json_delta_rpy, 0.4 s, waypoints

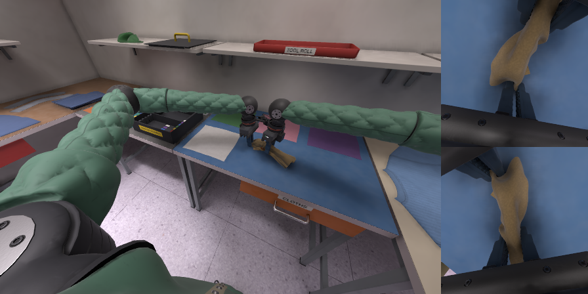R 719 39 792, 0 0 -100, 93 -37 0, 21. L 748 137 774, 1 -19 -98, -98 21 -5, 7. Base. Camera 141 36 1269, 69 31 -66, 41 -91 0

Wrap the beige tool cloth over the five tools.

{"right": {"position": {"x": 0.1, "y": -0.1, "z": 0.0}, "rotation": {"roll": 0.0, "pitch": -0.1, "yaw": 0.0}, "grip": 0.11}, "left": {"grip": 0.07}}
